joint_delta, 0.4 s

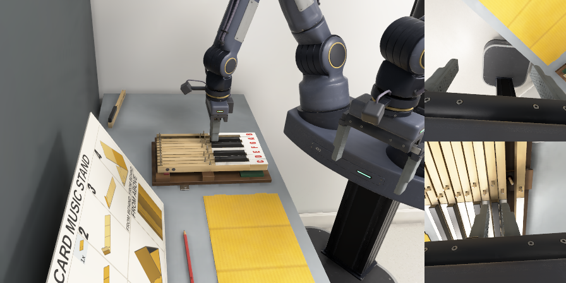R joints 10 25 -16 125 -27 25 35, 335 -328 855, 0 0 -100, -57 -82 0, 18. L joints -26 19 -9 99 -17 68 24, 429 145 1057, 0 0 -100, 0 -100 0, 110. Torso joints 530. Base. Camera 1021 337 1444, -60 -59 -54, -73 68 7

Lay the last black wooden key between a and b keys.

R502465493477535549526514 B500500500
